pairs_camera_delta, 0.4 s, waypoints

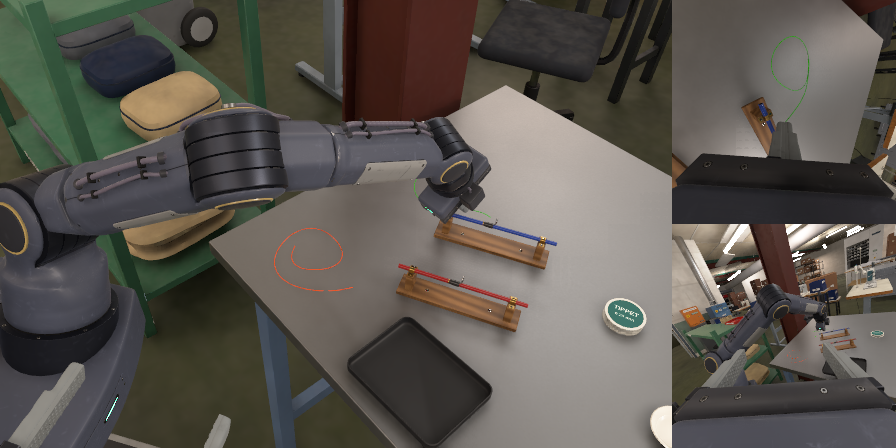R -147 141 474, 24 -62 74, 94 33 -4, 110. L 212 -34 1027, 33 28 90, 65 -76 0, 0. Camera 1595, 0 -70 -71

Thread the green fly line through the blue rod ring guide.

R: position x=+0 y=+0 z=+0 rotation rx=+0.0 ry=+0.0 rz=-0.1 | L: position x=+2 y=+1 z=+0 rotation rx=+0.0 ry=+0.1 rz=+0.1 grip=+1
